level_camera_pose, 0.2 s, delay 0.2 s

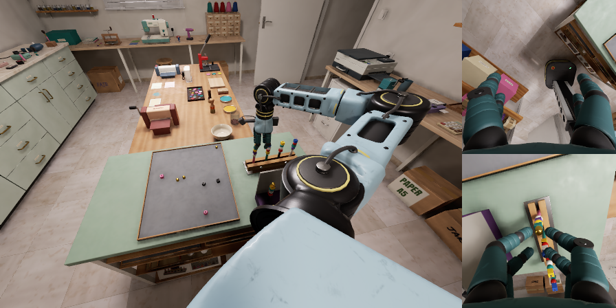R 123 459 505, 4 100 0, -1 0 100, 17, tips 19 -17 131, 19 17 131, -19 16 131, -19 -17 131. L -471 259 -136, 0 100 0, 58 0 81, 112, tips 19 66 131, 19 -66 131, -19 -66 131, -19 66 131. Base. Head -54 46. Camera 618, 0 72 70, 100 0 0
R531615376504600500499500600017t500500500i500500500m500500500r500500500 L382565216500600500558500581112t500500500i500500500m500500500r500500500 B500500500 E500500

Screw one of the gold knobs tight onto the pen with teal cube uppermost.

R531615377504600501475500597018i500499500
